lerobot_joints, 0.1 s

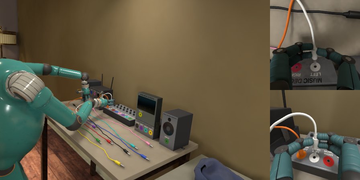R joints 52 1 -36 67 -39 -36 151, 684 84 110, 96 26 -10, 26 -96 8, 6, tips 0 -11 128, 12 12 129, -12 12 130. L joints 77 55 -71 68 85 -77 -66, 586 314 33, 10 0 -100, 8 100 1, 5, tips 0 11 128, 12 -11 129, -12 -12 130. Torso joints 485. Base. Camera -195 -1177 554, 65 73 -22, 76 -64 9
{"right_j1.pos": 52.3, "right_j2.pos": 0.9, "right_j3.pos": -35.8, "right_j4.pos": 66.7, "right_j5.pos": -38.5, "right_j6.pos": -36.1, "right_j7.pos": 151.2, "right_grip.pos": 4, "right_thumb_x.pos": 0.0, "right_thumb_y.pos": -10.9, "right_thumb_z.pos": 127.8, "right_index_x.pos": 11.5, "right_index_y.pos": 11.5, "right_index_z.pos": 129.3, "right_middle_x.pos": -11.5, "right_middle_y.pos": 12.2, "right_middle_z.pos": 130.1, "left_j1.pos": 77.0, "left_j2.pos": 55.5, "left_j3.pos": -71.1, "left_j4.pos": 67.6, "left_j5.pos": 85.4, "left_j6.pos": -76.5, "left_j7.pos": -66.4, "left_grip.pos": 4, "left_thumb_x.pos": 0.0, "left_thumb_y.pos": 10.9, "left_thumb_z.pos": 128.2, "left_index_x.pos": 11.5, "left_index_y.pos": -11.3, "left_index_z.pos": 128.8, "left_middle_x.pos": -11.5, "left_middle_y.pos": -12.1, "left_middle_z.pos": 130.4, "t1.pos": 484.9, "forward.pos": 0.0, "left.pos": 0.0, "turn_left.pos": 0.0}

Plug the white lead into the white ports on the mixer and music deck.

{"right_j1.pos": 51.3, "right_j2.pos": -0.1, "right_j3.pos": -35.1, "right_j4.pos": 65.5, "right_j5.pos": -41.4, "right_j6.pos": -34.5, "right_j7.pos": 152.0, "right_grip.pos": 0, "right_thumb_x.pos": 0.0, "right_thumb_y.pos": 3.2, "right_thumb_z.pos": 118.1, "right_index_x.pos": 11.5, "right_index_y.pos": -0.3, "right_index_z.pos": 122.8, "right_middle_x.pos": -11.5, "right_middle_y.pos": -1.6, "right_middle_z.pos": 122.4, "left_j1.pos": 77.4, "left_j2.pos": 54.1, "left_j3.pos": -71.1, "left_j4.pos": 64.7, "left_j5.pos": 85.6, "left_j6.pos": -76.8, "left_j7.pos": -68.3, "left_grip.pos": 0, "left_thumb_x.pos": 0.0, "left_thumb_y.pos": -4.2, "left_thumb_z.pos": 117.9, "left_index_x.pos": 11.5, "left_index_y.pos": 0.3, "left_index_z.pos": 122.7, "left_middle_x.pos": -11.5, "left_middle_y.pos": 1.9, "left_middle_z.pos": 122.5, "t1.pos": 485.2, "forward.pos": 0.0, "left.pos": -0.1, "turn_left.pos": 0.0}
